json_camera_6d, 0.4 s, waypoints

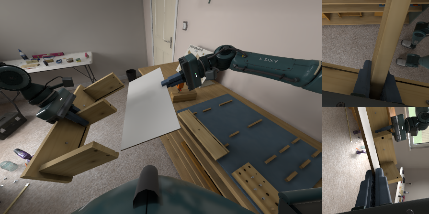R 15 -82 397, -91 38 18, -39 -63 -67, 3. L -291 50 422, 43 59 68, 18 68 -71, 14. Base. Head -5 42. Camera 551, 0 -74 -67
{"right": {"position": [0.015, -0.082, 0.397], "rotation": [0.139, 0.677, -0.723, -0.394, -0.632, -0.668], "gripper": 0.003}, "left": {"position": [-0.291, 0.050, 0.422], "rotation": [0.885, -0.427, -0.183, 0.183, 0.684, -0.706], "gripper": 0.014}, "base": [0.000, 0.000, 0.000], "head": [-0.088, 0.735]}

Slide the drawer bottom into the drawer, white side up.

{"right": {"position": [-0.003, -0.079, 0.400], "rotation": [0.130, 0.707, -0.695, -0.408, -0.601, -0.688], "gripper": 0.000}, "left": {"position": [-0.291, 0.049, 0.420], "rotation": [0.886, -0.427, -0.183, 0.184, 0.684, -0.706], "gripper": 0.000}, "base": [0.000, 0.000, 0.000], "head": [-0.090, 0.735]}
